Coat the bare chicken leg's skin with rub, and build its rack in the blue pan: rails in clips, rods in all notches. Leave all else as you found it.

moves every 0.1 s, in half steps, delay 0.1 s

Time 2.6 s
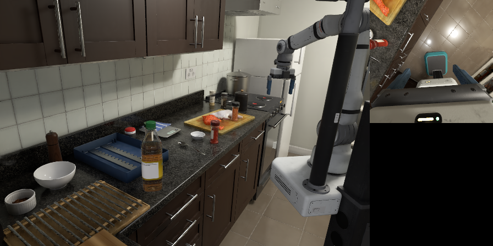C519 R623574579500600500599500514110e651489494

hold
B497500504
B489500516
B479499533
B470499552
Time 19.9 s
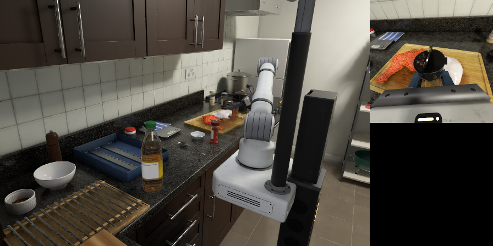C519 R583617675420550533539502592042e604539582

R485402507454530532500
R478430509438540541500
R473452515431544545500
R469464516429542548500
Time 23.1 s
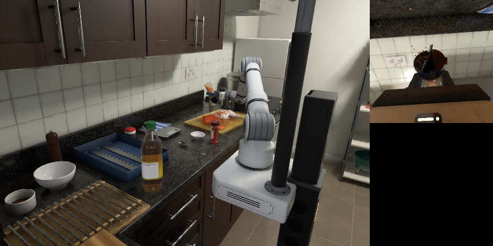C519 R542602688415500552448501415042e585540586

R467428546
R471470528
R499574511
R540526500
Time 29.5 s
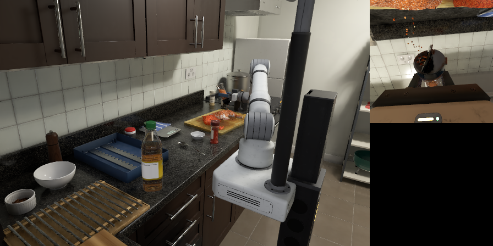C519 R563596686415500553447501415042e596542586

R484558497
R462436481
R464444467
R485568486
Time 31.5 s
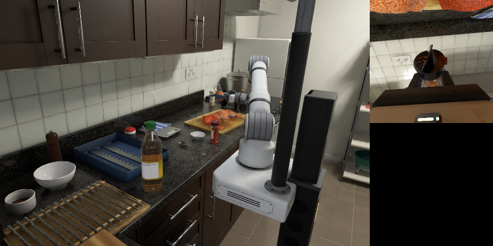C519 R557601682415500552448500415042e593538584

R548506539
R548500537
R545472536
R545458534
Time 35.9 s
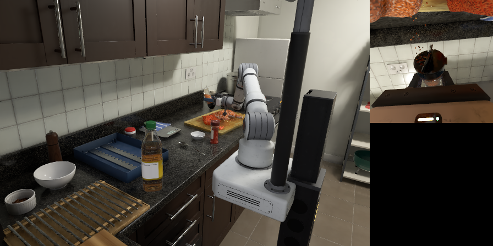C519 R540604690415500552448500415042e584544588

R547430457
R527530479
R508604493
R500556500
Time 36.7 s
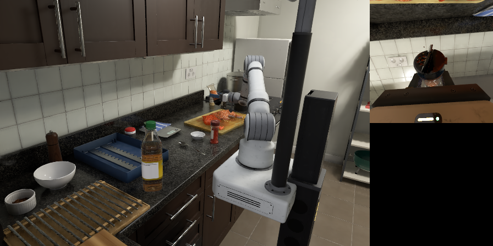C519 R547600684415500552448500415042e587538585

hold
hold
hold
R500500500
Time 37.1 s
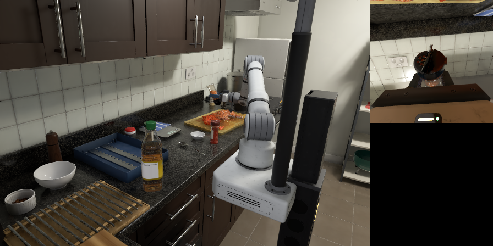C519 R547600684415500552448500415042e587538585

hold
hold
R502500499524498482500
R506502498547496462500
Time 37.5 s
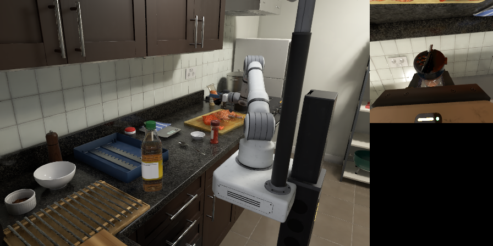C519 R547601684415501552448502415042e587538585

R515502493563494448500
R524502488571490441500
R531504486575486438500
R539504483575484438500
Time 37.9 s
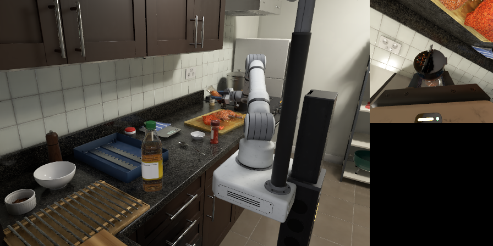C519 R550601683413510549466559427042e589536583

R544504480575480440500
R550504480576476442500
R552502479576474444500
R554502478576472444500
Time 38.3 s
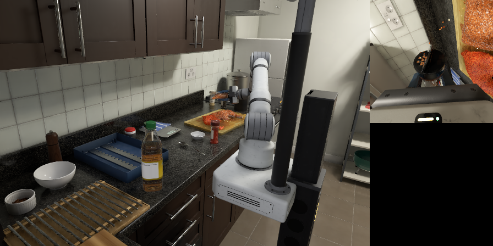C519 R562602678413524544515596478042e595532580

R553502476576470444500
R554504478577466446500
R552506479575464446500
R550508480576462448500
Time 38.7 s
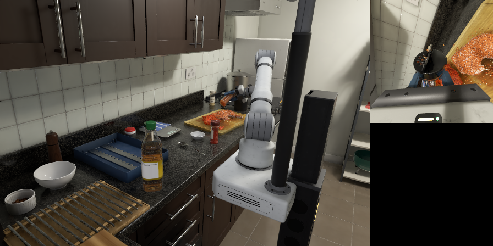C519 R572603674415534540547583531042e599530578

R544514480574458451500
R541522483574456451500
R534534487573454451500
R526544490567454455500
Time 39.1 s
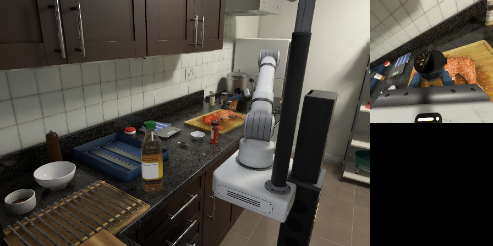C519 R582608669418546534548524584042e603530576

R515560493543468471500
R506568498519486488500
R500546500
R499516498
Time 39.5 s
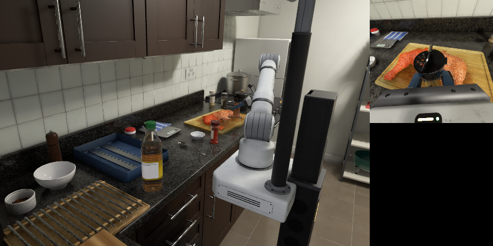C519 R584620669419550531536500593042e605536579

R499498498
hold
hold
hold
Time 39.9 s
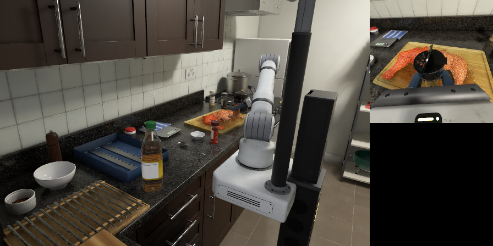C519 R584620668419550532537500593042e605536579

hold
hold
R501518497
R500536494
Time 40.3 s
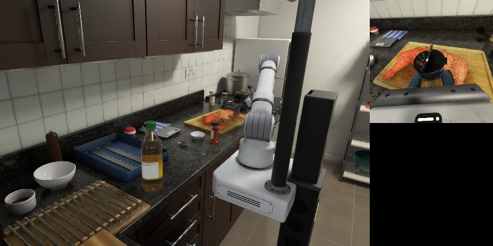C519 R584620668419550532537500593042e605536579

R501538496
R499526498
R500514500
R500508500500500500524
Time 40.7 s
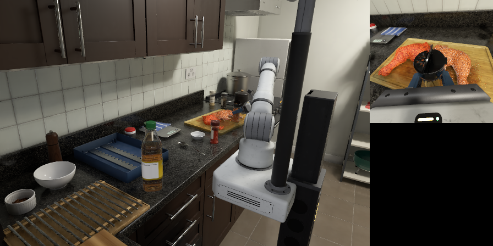C519 R584627668419550531536500593042e606539581

R500504500
hold
hold
R500500500
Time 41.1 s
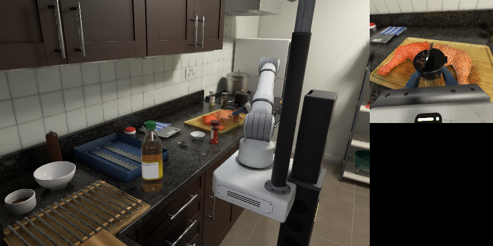C519 R584628668419550531536500593061e606540582

hold
hold
hold
R506464498499504492518
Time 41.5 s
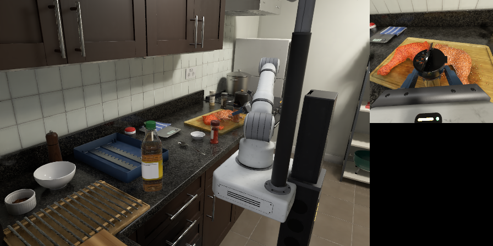C519 R584628668419550531536500593066e606540582

R510430497498508480500
R504412499497514463500
R494416502494520449500
R491418497496524442500
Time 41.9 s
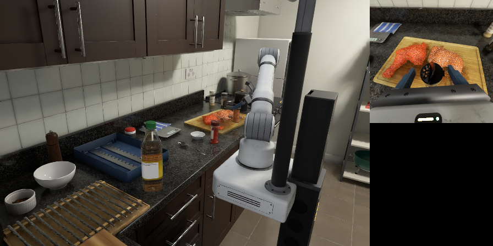C519 R585614668433565536543494590084e601528575

R493422483498524442492
R497432470504522453500
R499446465506518467500
R500470475503510482492
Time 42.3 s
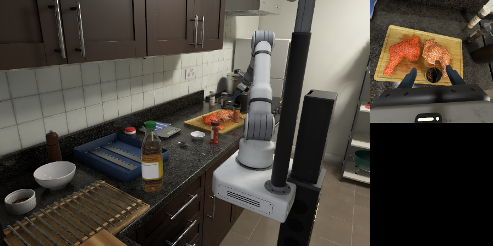C519 R584599663469584545552475582076e588508558

hold
R500504500499500498492
hold
hold
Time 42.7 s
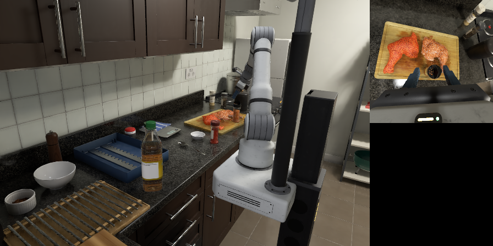C519 R584597661475585547553472580060e585504552

R500498500
R501504502500500500492
R503522503500498500500
R506540506498496501500
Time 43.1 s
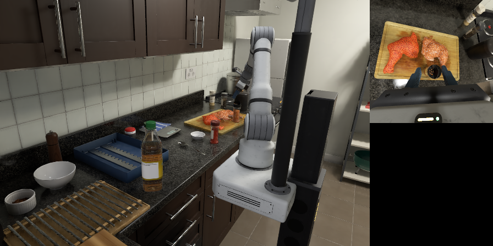C519 R584597661475585547553472580052e585504552

R509546510498496501500
R507542510
R507536508
R507532508
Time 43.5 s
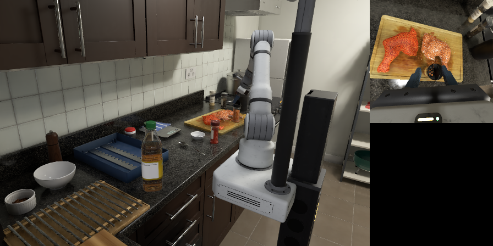C519 R585607663473585545551473582052e586508557

R504520505
hold
hold
R500498500502500499479
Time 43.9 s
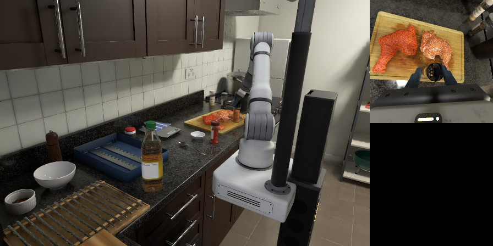C519 R586610664473585545551473581052e587510560

hold
R500498500500500500500
hold
R500500500
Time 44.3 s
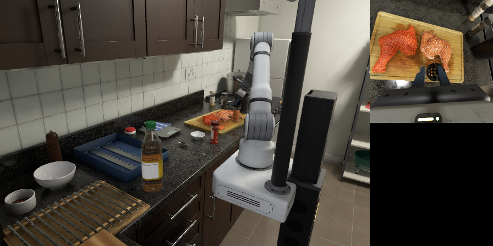C519 R586610664473585546551472581031e587510560

hold
R500500500502500499496
R499498498511500494500
R497498497520500489493
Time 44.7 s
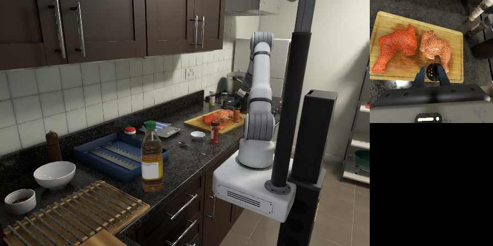C519 R586610664474584547551471581031e587510560

R496496495523500486500
R496496495522500484500
R496488493
R495482491
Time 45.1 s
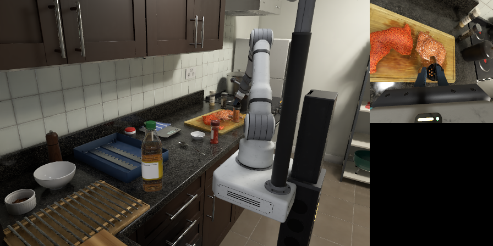C519 R585609663482578560547453575024e584506554

R494486489
R494498489497500503500
R493506490493500504500
R494510489489500506500
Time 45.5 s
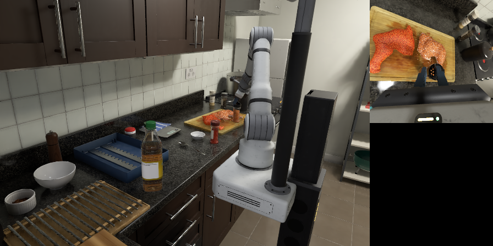C519 R584607661481579559548455576024e584505553

R495512491489500506500
R498514494491500505500
R499516498495500504500
R500518500
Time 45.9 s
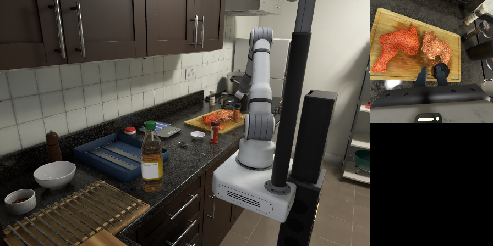C519 R583610659478582553549462578024e584505554

R500514500
hold
R500492500
R500470500
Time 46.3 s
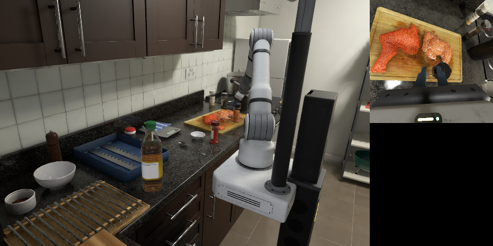C519 R583611659478582553549462578024e585506555

R500444500
R499436498
R500458500
hold
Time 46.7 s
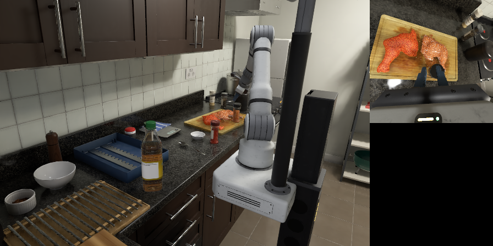C519 R583600659478582553549462578024e584503550

hold
hold
R499498498
hold
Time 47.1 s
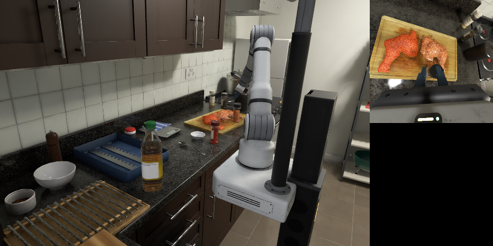C519 R583600659478582553549463579024e584503550

hold
hold
hold
hold
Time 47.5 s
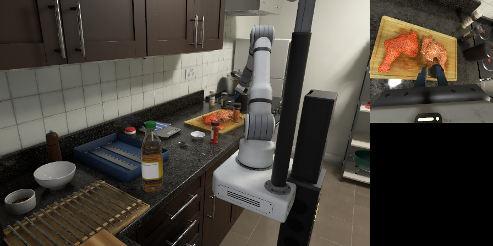C519 R583600659478582553549462579024e584503550

hold
hold
hold
hold
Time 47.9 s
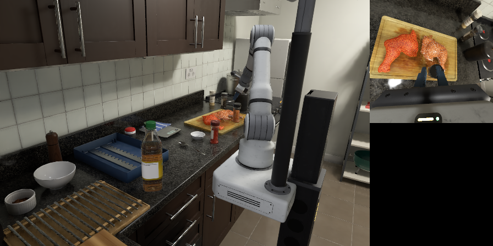C519 R583600659478582553549462579024e584503550

hold
hold
hold
hold
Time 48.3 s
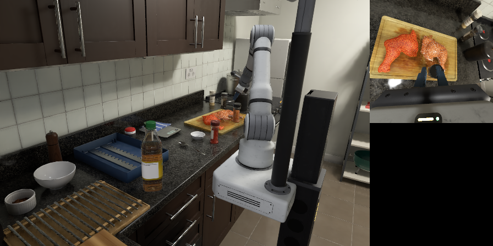C519 R583600659478582553549462579024e584503550

R467504477499486490526
R430508453498470480500
R400510431496458474500
R389512422495452472500
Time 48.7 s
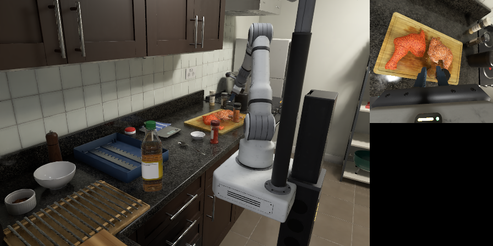C519 R573601652479584549534459585029e581501547

R387512417495448472500
R384512415495446472500
R384512415498444473500
R386510415498444475500
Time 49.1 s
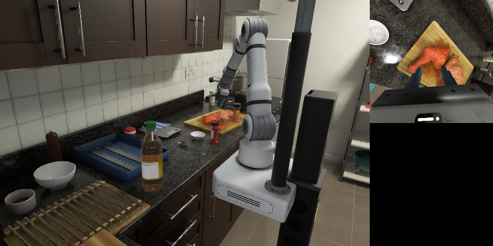C519 R549604635480590538490459591050e572497538

R388510412497442478500
R388510412498442480500
R388510412498442482500
R388508412499442484500
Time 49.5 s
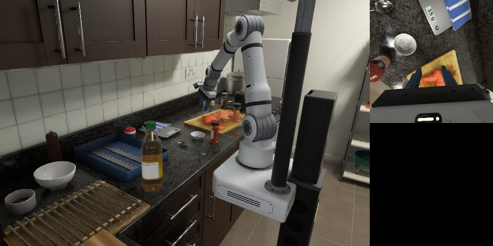C519 R525606616481594529447465577050e565495531

R388508412501440485500
R387510410502440487500
R387510410503440489500
R388508412503440489500
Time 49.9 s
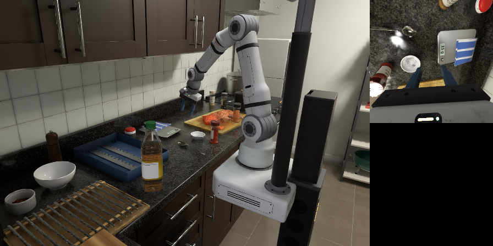C519 R501608597481596523415473546050e557494526

R388508412503440489500
R388508412503440491500
R388510412506440492500
R388510412508440493500
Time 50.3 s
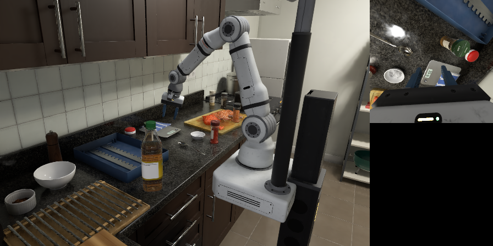C519 R477610579481597517402480504050e548496523

R387514410508442493500
R387516410509442495500
R390520412511442494500
R391522411513442496500
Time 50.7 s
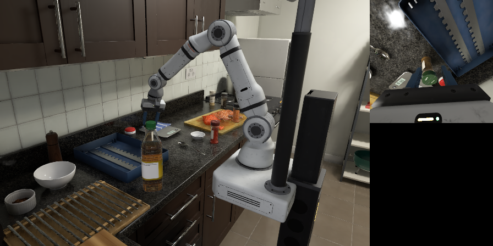C519 R454613560479597516409487460050e536500519

R391524411513442496500
R396526414515444495500
R413524427514452498500
R434520444510464499500
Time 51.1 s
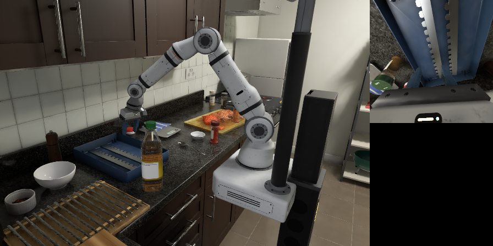C519 R432618541477596517433497426050e521507514

R465510469506480500500
R489504491
hold
hold
